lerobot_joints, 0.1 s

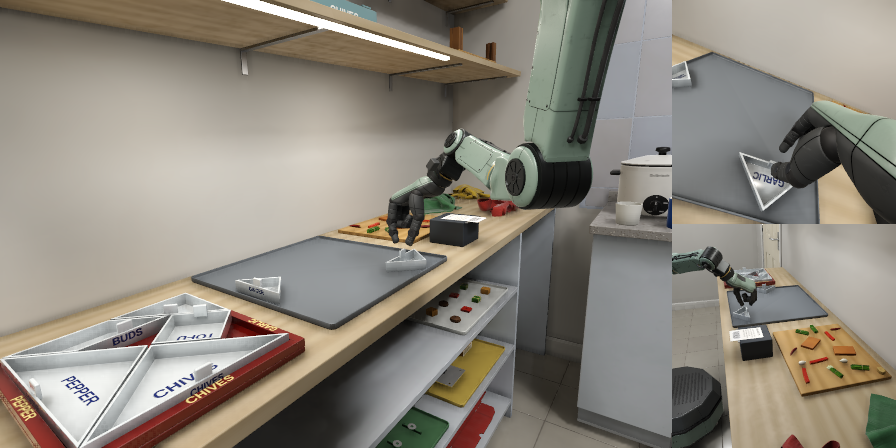R joints 48 5 97 32 -81 -33, 486 -247 76, 2 26 -97, 99 -15 -2, 10, tips 19 35 149, 21 76 150, 8 53 90, -13 48 80. Torso joints 768. Base. Camera -2 628 333, 61 -76 -21, -78 -62 -4
{"j1.pos": 47.8, "j2.pos": 4.8, "j3.pos": 97.4, "j4.pos": 32.3, "j5.pos": -81.4, "j6.pos": -33.0, "grip.pos": 9, "thumb_x.pos": 19.3, "thumb_y.pos": 35.4, "thumb_z.pos": 149.2, "index_x.pos": 20.6, "index_y.pos": 76.4, "index_z.pos": 150.2, "middle_x.pos": 7.9, "middle_y.pos": 52.8, "middle_z.pos": 89.9, "ring_x.pos": -13.4, "ring_y.pos": 48.3, "ring_z.pos": 79.6, "t1.pos": 767.7, "forward.pos": 0.0, "left.pos": 0.0, "turn_left.pos": 0.0}

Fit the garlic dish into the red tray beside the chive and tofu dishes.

{"j1.pos": 47.8, "j2.pos": 4.0, "j3.pos": 95.4, "j4.pos": 32.8, "j5.pos": -78.4, "j6.pos": -34.3, "grip.pos": 9, "thumb_x.pos": 19.9, "thumb_y.pos": 36.0, "thumb_z.pos": 148.5, "index_x.pos": 20.3, "index_y.pos": 77.0, "index_z.pos": 150.3, "middle_x.pos": 7.8, "middle_y.pos": 52.0, "middle_z.pos": 89.4, "ring_x.pos": -13.4, "ring_y.pos": 48.2, "ring_z.pos": 80.0, "t1.pos": 767.7, "forward.pos": 0.0, "left.pos": 0.0, "turn_left.pos": 0.0}
